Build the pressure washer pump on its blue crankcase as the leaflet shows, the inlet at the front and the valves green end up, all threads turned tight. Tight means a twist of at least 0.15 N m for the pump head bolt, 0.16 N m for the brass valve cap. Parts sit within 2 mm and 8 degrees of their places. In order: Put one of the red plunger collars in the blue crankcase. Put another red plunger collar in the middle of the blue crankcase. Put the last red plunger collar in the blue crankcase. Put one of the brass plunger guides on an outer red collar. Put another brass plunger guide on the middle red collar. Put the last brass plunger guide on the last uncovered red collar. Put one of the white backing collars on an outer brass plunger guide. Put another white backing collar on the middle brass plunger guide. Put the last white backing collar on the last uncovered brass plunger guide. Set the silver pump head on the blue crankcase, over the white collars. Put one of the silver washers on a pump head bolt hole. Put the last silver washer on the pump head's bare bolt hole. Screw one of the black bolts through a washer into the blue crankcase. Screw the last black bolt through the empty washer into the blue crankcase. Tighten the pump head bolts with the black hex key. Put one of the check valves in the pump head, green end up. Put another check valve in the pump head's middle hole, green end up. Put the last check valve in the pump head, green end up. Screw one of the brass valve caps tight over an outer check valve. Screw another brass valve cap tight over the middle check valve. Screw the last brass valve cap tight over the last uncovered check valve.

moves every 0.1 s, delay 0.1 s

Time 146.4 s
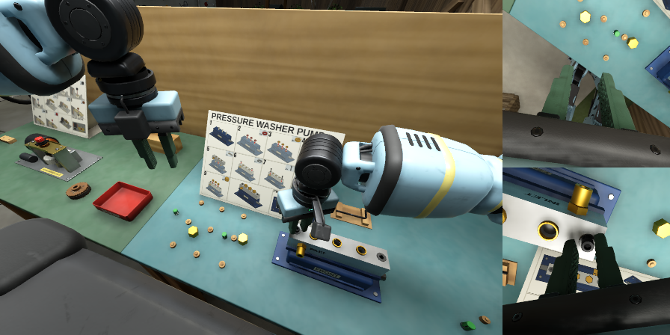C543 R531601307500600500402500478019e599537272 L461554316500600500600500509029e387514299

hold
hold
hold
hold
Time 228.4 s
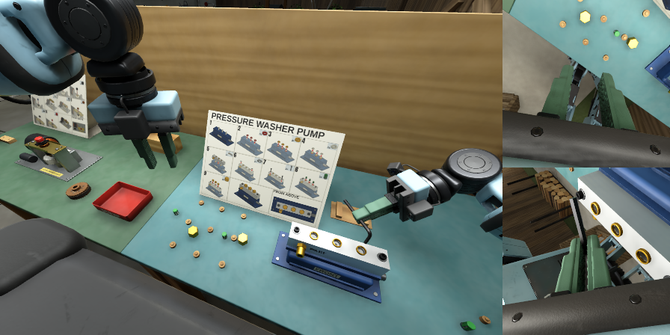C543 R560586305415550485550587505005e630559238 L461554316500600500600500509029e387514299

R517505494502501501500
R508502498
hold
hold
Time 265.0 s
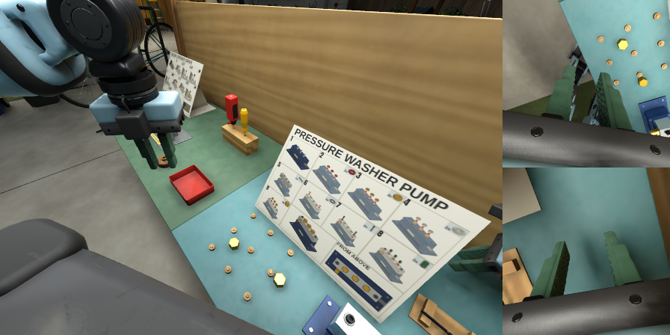C543 R630618294481594527582501557039e642547205 L461554316500600500600500509024e387515300

R476502539
R475504540
R476504538
R478504536
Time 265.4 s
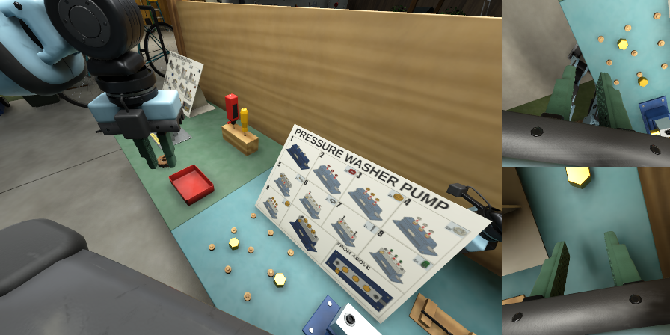C543 R620619312480594528581500558039e639549220 L461554316500600500600500509024e387515300

R479503534500500500500
R484502527
R489501518
R495501508
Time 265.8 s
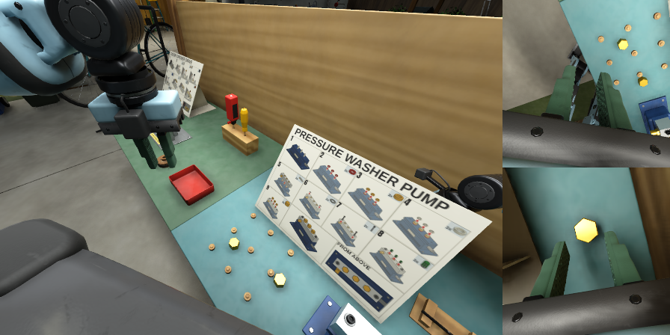C543 R612621325480594528581500558039e633551235 L461554316500600500600500509024e387515300

R499500502
hold
hold
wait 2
R499506501500501500500e498499502
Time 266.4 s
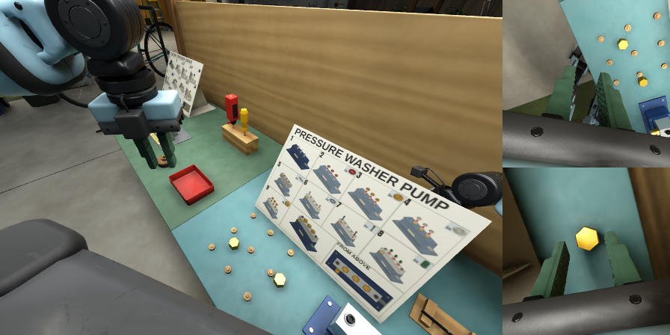C543 R611621327480594528581500558039e632552237 L461554316500600500600500509024e387515300

R498512502e497502504
R499515501500501500500e498505502
R500517500
R500512500
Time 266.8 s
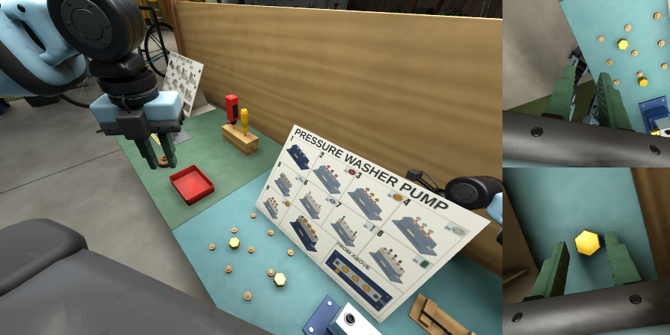C543 R610625327480594528582500557039e632553238 L461555316500600500600500509024e387515300

R500509500
R500505500
hold
hold
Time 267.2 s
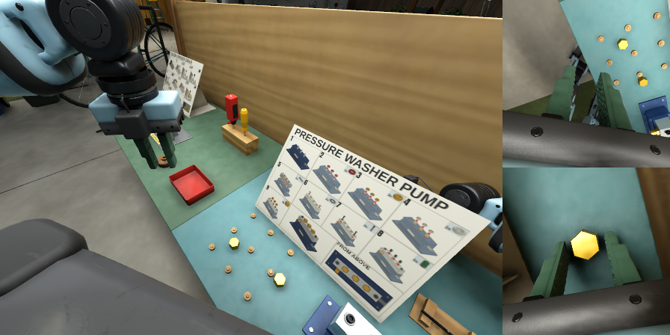C543 R610629327481594528582500557039e631555239 L461554316500600500600500509024e387515300

R500500500500500500475
hold
hold
hold
hold
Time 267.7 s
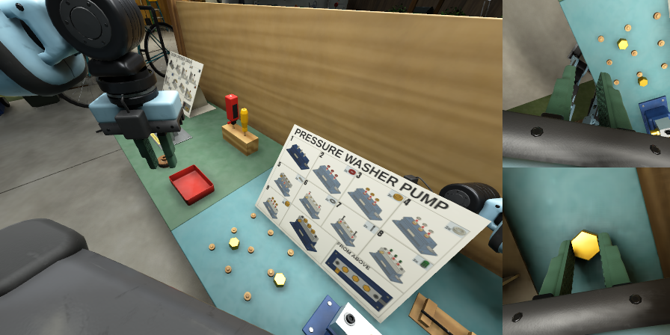C543 R610629327481594528582500557026e631555239 L461554316500600500600500509024e387515300

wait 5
R499500499
hold
hold
hold
R501492498
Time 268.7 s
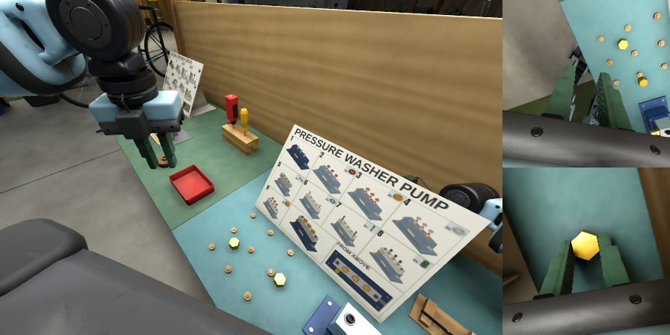C543 R610629327481594528582500557026e631555239 L461554316500600500600500509024e387515300

R504485494
R511481483
R518482471
R522485464
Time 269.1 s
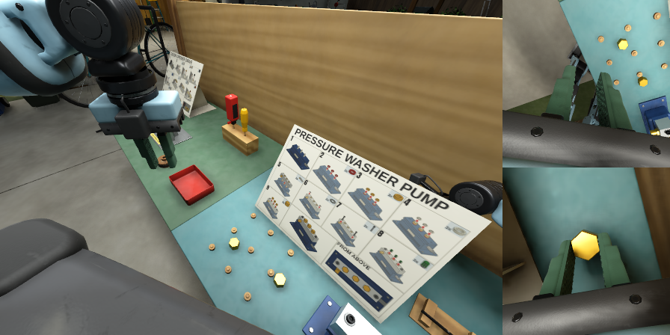C543 R612624324481594528582499557026e634552234 L461554316500600500600500509024e387515300

R522488463
R524488460e512489461
R525487458
R521486459499500500500
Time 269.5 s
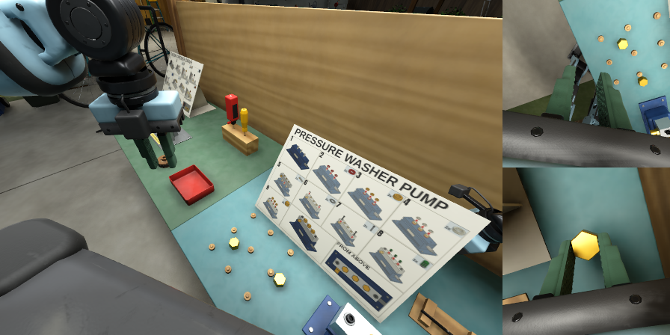C543 R623618307481594528582500557026e640548217 L461554316500600500600500509024e387515300

R513485462498502499500
R495477465496506498500
R476471466493509496500
R462468469492512496500
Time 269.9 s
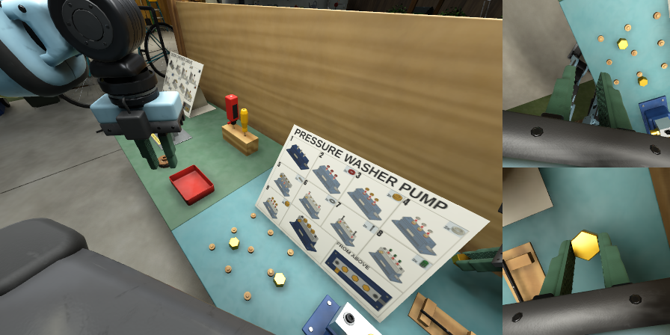C543 R627610290483595527585500553026e642545200 L461555316500600500600500509024e387515300

R456466472492514497500
R453466475494514498500
R450466480498514499500
R448468488502513501500e500488514
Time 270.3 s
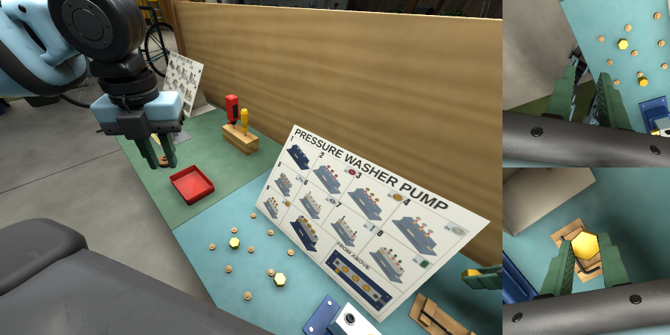C543 R609596277493598520593500536026e643541196 L461555316500600500600500509024e387515300

R450472498505513502500
R458481515507512502500
R468492529507510502500
R480498529506507502500
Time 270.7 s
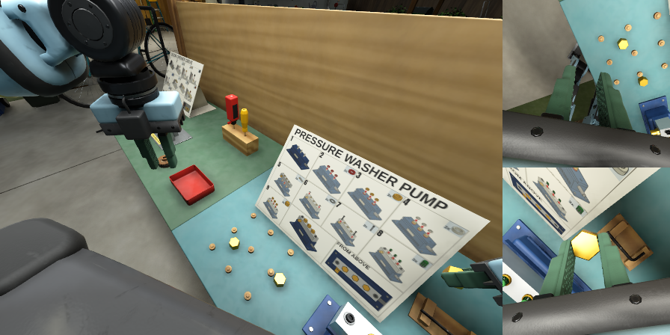C543 R590584275496597526598499518026e642536206 L461555316500600500600500509024e387515300

R489499521505504501500
R495499510503502501500
hold
R500500500
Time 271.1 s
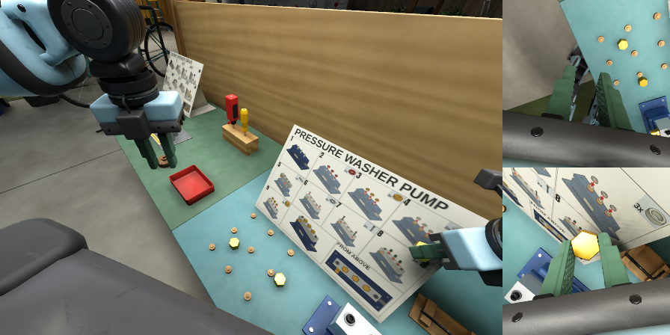C543 R582583286497594534600500509026e641536216 L461555316500600500600500509024e387515300

hold
hold
B496504497
B489511492
B482518486
